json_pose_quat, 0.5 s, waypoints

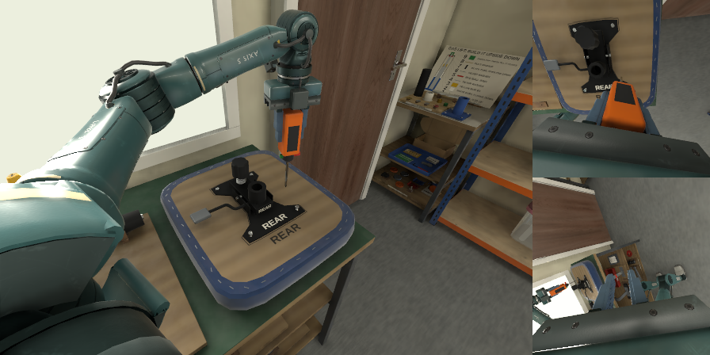R 404 -418 291, 34 54 -77, -33 -70 -63, 24. L 539 331 278, -1 0 -100, 82 -57 -1, 42. Base. Head 38 38. Camera 97 53 556, 62 49 -61, 62 -79 0
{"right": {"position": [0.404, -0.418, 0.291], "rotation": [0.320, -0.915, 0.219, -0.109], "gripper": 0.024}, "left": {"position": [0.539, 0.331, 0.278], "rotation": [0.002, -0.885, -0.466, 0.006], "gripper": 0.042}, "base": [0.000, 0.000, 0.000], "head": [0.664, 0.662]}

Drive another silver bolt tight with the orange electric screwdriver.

{"right": {"position": [0.405, -0.419, 0.291], "rotation": [0.320, -0.915, 0.219, -0.110]}, "left": {"position": [0.531, 0.285, 0.265], "rotation": [0.002, -0.888, -0.460, 0.006], "gripper": 0.032}}
